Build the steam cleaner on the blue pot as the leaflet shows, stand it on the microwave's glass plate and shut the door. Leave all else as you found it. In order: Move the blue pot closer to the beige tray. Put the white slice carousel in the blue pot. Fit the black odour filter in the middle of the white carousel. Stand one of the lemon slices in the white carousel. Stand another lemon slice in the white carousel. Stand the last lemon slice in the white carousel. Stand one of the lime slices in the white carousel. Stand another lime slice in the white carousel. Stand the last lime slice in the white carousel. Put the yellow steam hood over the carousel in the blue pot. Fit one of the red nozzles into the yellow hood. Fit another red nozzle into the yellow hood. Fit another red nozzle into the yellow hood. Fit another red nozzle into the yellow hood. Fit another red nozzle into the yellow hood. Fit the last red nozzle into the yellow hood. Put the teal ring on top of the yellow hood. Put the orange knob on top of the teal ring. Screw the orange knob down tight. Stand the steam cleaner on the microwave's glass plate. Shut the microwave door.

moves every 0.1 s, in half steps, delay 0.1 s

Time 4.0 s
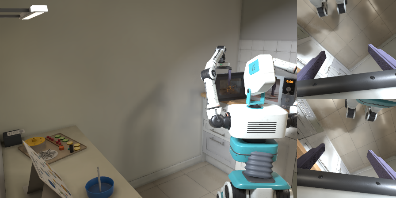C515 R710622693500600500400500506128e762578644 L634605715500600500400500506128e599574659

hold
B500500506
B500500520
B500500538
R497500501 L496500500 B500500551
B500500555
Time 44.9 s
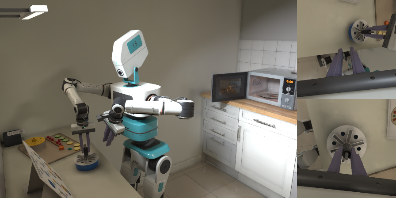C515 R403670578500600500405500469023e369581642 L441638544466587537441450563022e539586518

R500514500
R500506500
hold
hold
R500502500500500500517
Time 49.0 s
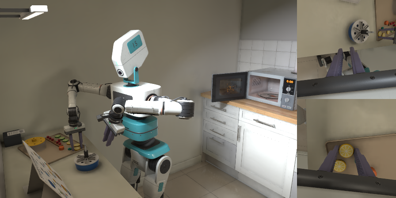C515 R373690630500600500416500446047e359595699 L441638544466586537441450563022e539586518

hold
R500500500500500500497
hold
hold
R500496500 L499500502
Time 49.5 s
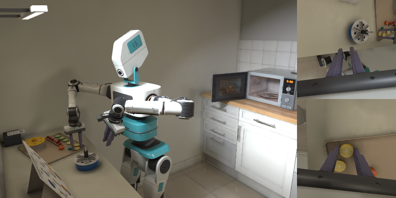C515 R373690630500600500416500446043e359595699 L441638544466586537441450563022e539586518

R500480500 L487498509502500501500
R500460500 L475496520503502502500
R499438497498500499500 L461494532505500503500
R501422491495498497500 L448492540506500506500
R501420479485496490500 L444492543506500506500e453478496
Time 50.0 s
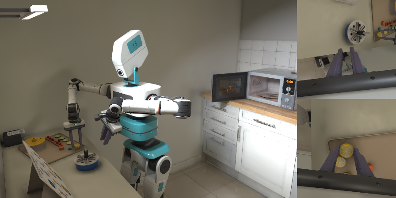C515 R373682630501600500416500446043e360592701 L436637549465585539442447562022e535584517

R502422463478494483500 L443492544506500506500
R502426449470492476500 L443490544506500506500
R501428439465490470500 L444492543507500507500
R502428435460490470500 L443490544507500507500
R503428436460490470500 L445490545507500507500
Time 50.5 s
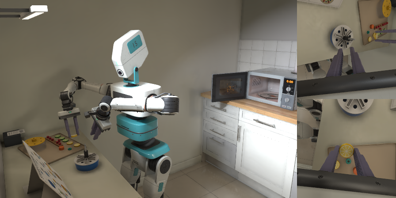C515 R373660619519595477420502440043e363592710 L420635561460581544445441559022e521580516

R505432437462490471500e498504499 L445490545506498506500
R507436438464490475500e495502490 L444492543506498506500
R517450440472492480500e491500480 L444492543507500507500
R527464443481496485500e490496472 L444492543507500507500
R537480446489498491500 L444490543507500507500
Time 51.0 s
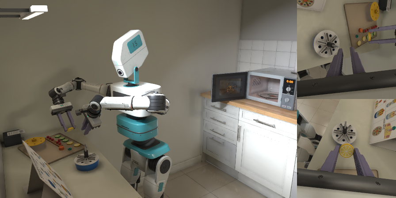C515 R376642602545575451426500433043e362593708 L404633573456576548448435555022e506578517

R542494449 L447490542506500506500
R537500457 L457492534504500505500
R526500471 L470496524504500505500
R514500485 L485498512
L495498504
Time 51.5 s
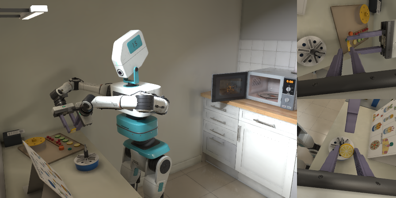C515 R385639589548571449427500432043e359591699 L392631583453571552452430552022e493577520

hold
hold
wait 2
L498506503
L492514509
L486524515
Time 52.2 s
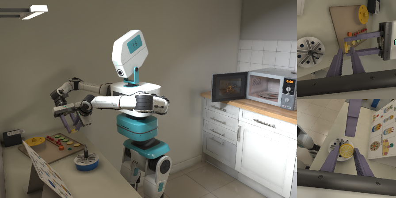C515 R386639589548571448427500432043e359591698 L391631584452571552452429552022e492578520

L481530519
L481530519
L485524516
L488516511
L492512509500500500497
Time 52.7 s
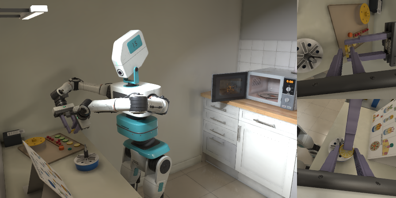C515 R386640589548571448427500432043e359591699 L386638588452571552452429552022e486579522

L497506505
hold
L500500500500500500497
L500500500
L500500500500500500497
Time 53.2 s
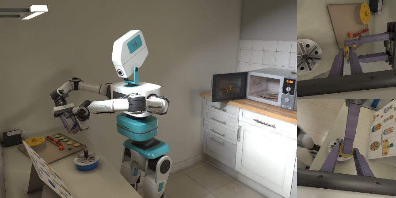C515 R386639589548571448427500432043e359591698 L385640589452571552452429552016e484580522

hold
L500500500500500500497
hold
L500500500500500500497
hold
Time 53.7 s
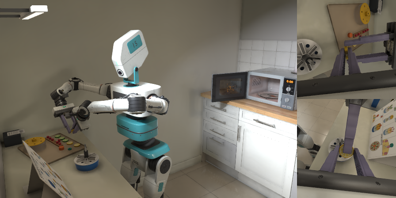C515 R386640589548571448427500432043e359591699 L385640590452571552452429552009e484580522

hold
R500498500500500500515
hold
hold
hold
hold
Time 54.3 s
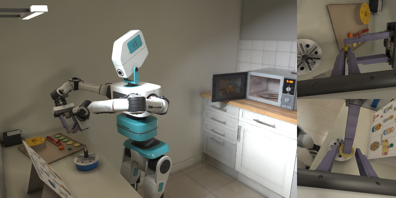C515 R386639589548571448427500432058e359591698 L385640590452571552452429552008e484580522

hold
R499498502 L503498499
R491488511 L507490493
R482474521 L511482486498500499500e518484497
R473468535504506500500 L517480478493500496500
R470474547509512501497 L521486471486500489500
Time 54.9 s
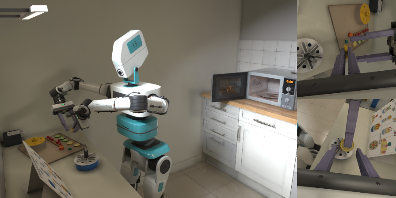C515 R383636592548571448426500432058e360591701 L387637587453572551452430553008e486578522

R474502552517524504500 L518504469476500478500
R479528555524534503500 L512520470467500470500
R482540557528540504500 L511524469463500465500
R484544559531542503500 L512524467462500466500
R486544560531542503500 L512522467464500467500
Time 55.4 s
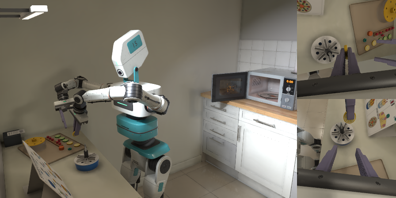C515 R376640607530582452410509458055e365591713 L391640578474592529438461568008e480568530

R486546560531542503500e514498523 L512524470467500470500
R484544561531540503500 L510532473471500474500
R486542562531540503500 L507542478477500480500
R486544562531542503500 L504554486484500488500
R486544562531542503500 L504562491490500494500
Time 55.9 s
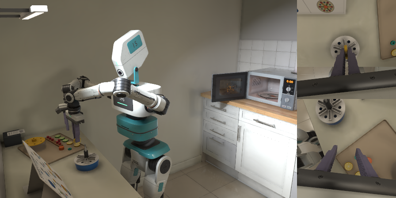C515 R372652624511595470401512500055e368592719 L394649571498600503432496574008e466564544

R488542563531542503500 L502570497495500497500
R489542562531542503500 L502572501
R492546554527536503500 L500560500
R492554545522530502500 L500540500
R495566530515520503500 L500520500
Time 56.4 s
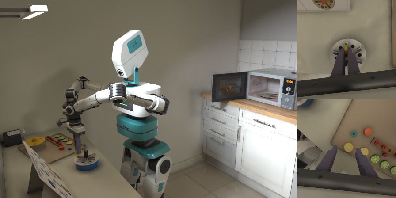C515 R369665640501600494408503539055e368594720 L395667570500600500432500574008e460572545

R498576518508510503500
R500574507
R500562500
R500536500500500500500
R500510500
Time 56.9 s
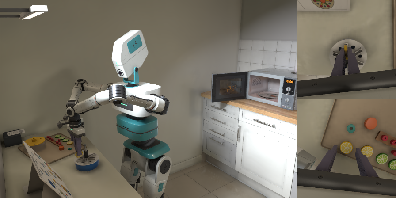C515 R369683644500600500411500546055e366597717 L395668570500600500432500574008e459573545

hold
hold
R500506500 L502504501
R500516500 L502506504
R500522500 L504510505
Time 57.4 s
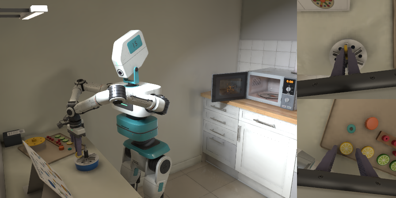C515 R368685644500600500411500546055e366597717 L395669571500600500432500574008e459573544

R500524500 L504514505500498500500e498498503
R500520500 L502514501e497498505
R500514500 L500514500
R500508500 L500514500
L500512500
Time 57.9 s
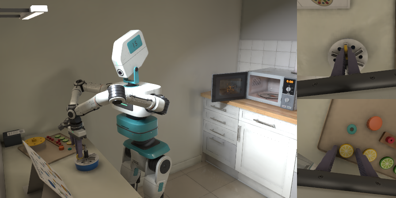C515 R368690644500600500411500546055e365598715 L396673571500600500432500573008e459573545

L500510500
R500500500500500500497 L500508500500500500512
R500500500500500500496
hold
hold
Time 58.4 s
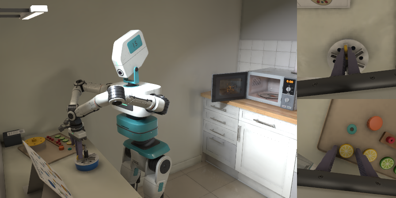C515 R368690644500600500411500546055e365599715 L396674571500600500432500573008e458574545

hold
R500500500500500500497
hold
R500498500500500500497
hold
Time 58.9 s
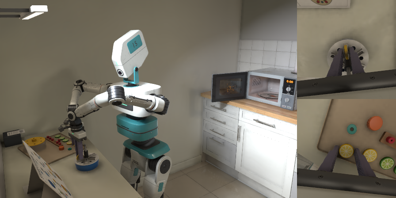C515 R368690644500600500411500546045e365599715 L396674571500600500432500573020e458574545

R500500500500500500497
hold
hold
R500498500 L500496500
R500482500 L500482500
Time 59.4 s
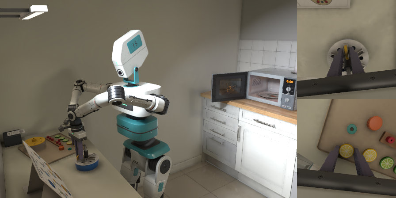C515 R368690644500600500411500546044e365599715 L396674571500600500432500573020e458574545

R499460497 L500464500
R500438496498498499500 L500440500
R500424493496494500500 L500424500
R502428482491486499500 L500420500502500501500
R503440469485476497500 L500424504507500504503
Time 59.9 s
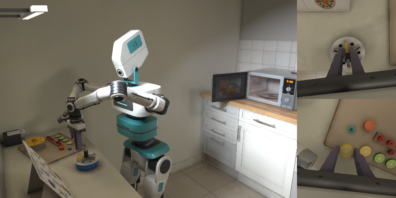C515 R368675642500600497409501542044e367597718 L395660571500600500432500573020e461569545

R502452456476466497500 L496432509512500510500
R503458447472460496500 L496442514518500516500
R505460444472460496500 L493454519527500524500
R505460444470460495500 L490460522533500530500
R507460445469458497500 L491464525536500533500
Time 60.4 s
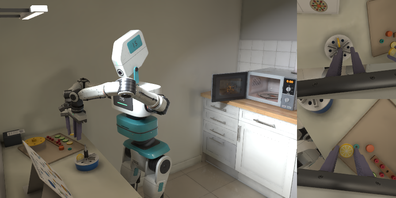C515 R370662629509596475401511508044e369596721 L394643575483597518434476571023e472564538

R506460447469458497500 L490462527536502533500
R506458447470458495500 L490462527536502533500
R507458445469458497500 L490462522535500530500
R507458448469458497500 L494470517530500524500
R508458450471458498500 L497478512520500517500
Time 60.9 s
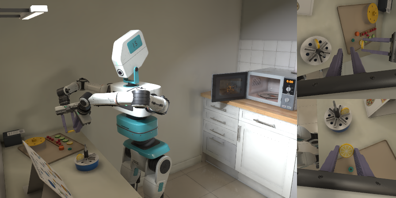C515 R372650614527585455407511465044e368596719 L391633582457577547448436556023e489573523

R511460450472460496500 L498488506511500509500
R515462450473464497500e482490462 L499498502
R521470449478472498500e483488460 L500502500500500500500
R528480449485480497500 L500500500
R537488450491488499500 Le501492503
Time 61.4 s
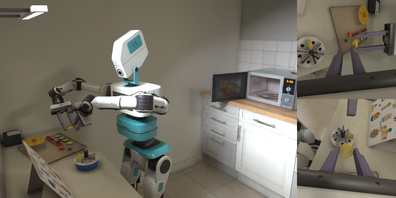C515 R376640600546572448424502435044e363594709 L391631583452571552452429552023e493578520

R543494452
R539500458
R528500468
R515500484
hold
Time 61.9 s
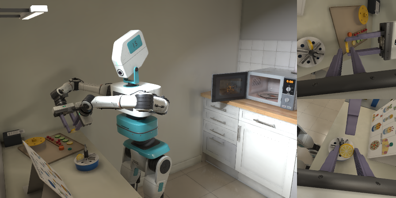C515 R386639589548571448426500432044e359592699 L391631583452571552452429552023e493576520

hold
hold
L497508505
L491514511
L486522517
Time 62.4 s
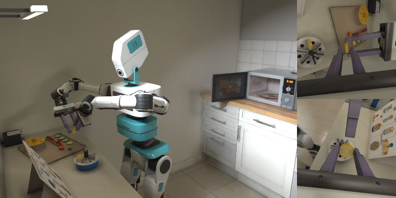C515 R386639589548571448426500432044e359592699 L391632584452571552452429552023e493577520

L482528521
L482528521
L484524518
L488518511
L493512507500500500497
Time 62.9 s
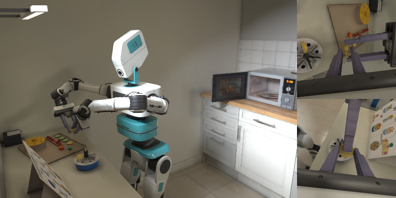C515 R386639589548571448426500432044e359592699 L386639589452571552452429552023e486578522

L496504502500500500496
L499500502
hold
L500500500500500500497
L500500500
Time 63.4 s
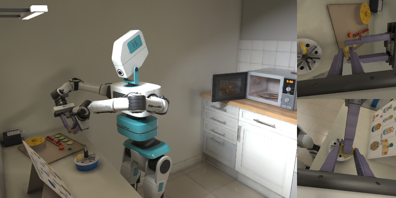C515 R386639589548571448426500432044e359592699 L385640590452571552452429552017e484579522

L500500500500500500497
hold
L500500500499500502497
hold
L500500500500500500497
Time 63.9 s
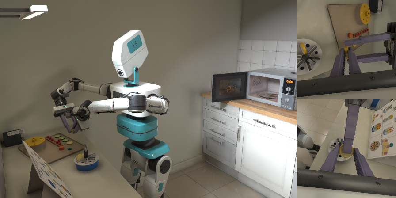C515 R386639589548571448426500432044e359592699 L385640590452571552452429552011e484579522

hold
R500500500500498500514
hold
hold
L500500500500502500496
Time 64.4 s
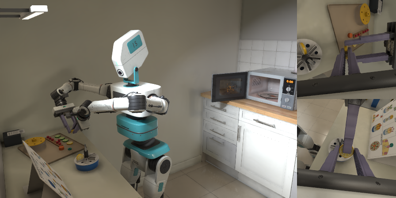C515 R386639589548571448427500432054e359592699 L385640590452571552452429552008e485578523

R499498502 L501498498500500500497
R492488509 L507488493
R483474520 L514480485500502500500
R470470535503504502500 L525480480494510498500
R460476551508508505497 L531486477486518496500
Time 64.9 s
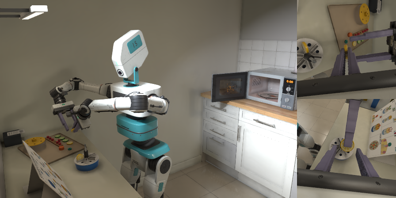C515 R383635592548571448427500432058e360592701 L388637587453571552453430553008e487578522

R458504568516514508500e519494545 L532498483477528495500
R458534580527520510500 L535510487471536493500
R458550585532524513500 L536516488468538491500
R458556587534526514500 L536518488467540493500
R459556590535526515500 L535516487467540493500
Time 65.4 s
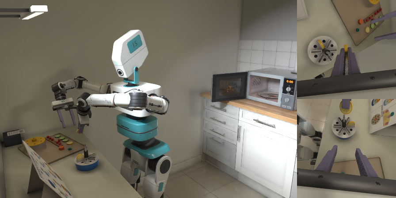C515 R371641613532585458415505447055e365592713 L397638583472586544470449581008e486575523

R458554592534526517500 L534516484467540493500
R458554592532526516500 L534514484468540491500
R459554590534524514500 L534514484469538492500
R460552588534524514500 L532514483468538494500
R462552585532524513500 L531516482468538494500
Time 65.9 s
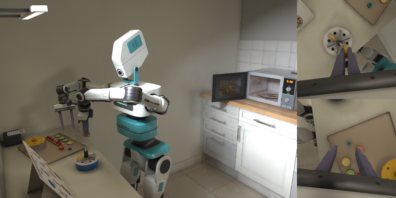C515 R359657638510598482404505471055e370596722 L407642578492597522502478598008e480570529

R471560572526520512500 L527524484471534493500e482480524
R477566554520514510500 L522532488477528495500
R487574532513508506500 L517546492484518495500
R495576511 L510558495491512496500
R498564503502502501500e498500492 L504570498496506500500
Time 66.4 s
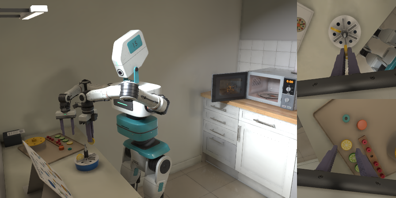C515 R353675653500600500401500486055e372600726 L413652575500600501528499596008e475567533

R497546501 L501574498
R499522497 L500564500500500500500
L499550502
L500526500
hold
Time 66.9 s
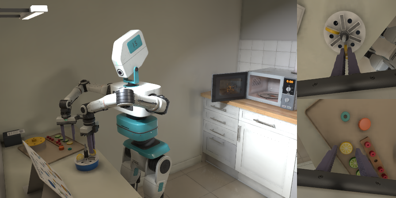C515 R353683653500600500401500487055e371601724 L414668575501600500530500595008e470574533

hold
R500500500 L500500500
R500502500
R500508500 L497502501
R502516501 L494504501
R502522501 L492508502
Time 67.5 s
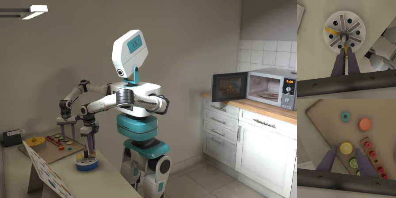C515 R353684653500600500401500487055e371601724 L413669575500600500530500596008e470575533

R499526502 L491512503
R499522502 L494514501
R500514500 L497516501
R501506498 L500514500
L500512500
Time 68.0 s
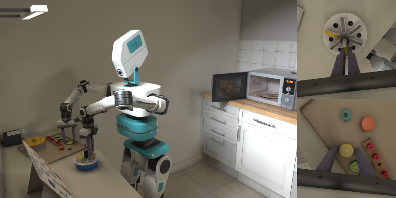C515 R353690653500600500401500487055e370601723 L412672575500600500530500596008e468577533

R500500500 L500510500
R500500500500500500497 L500508500500500500512
hold
R500500500500500500496
hold
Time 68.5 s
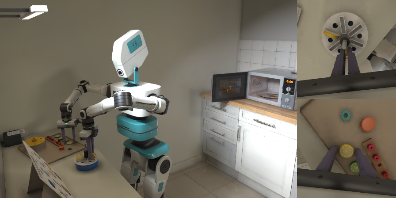C515 R353690653500600500401500487055e370601723 L412674575500600500529500596008e467578533

R500500500500500500497
hold
R500500500500500500497
hold
R500500500500500500497
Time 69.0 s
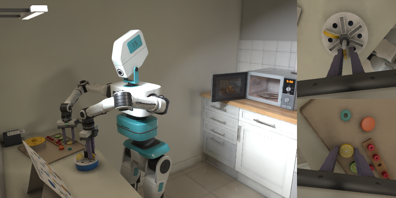C515 R353690653500600500401500487045e370601723 L412674575500600500529500596020e467578533

hold
R500498500 L500496500
R500484500 L500480500
R500468500 L500460500
R500450500500498500500 L500436500e516464505
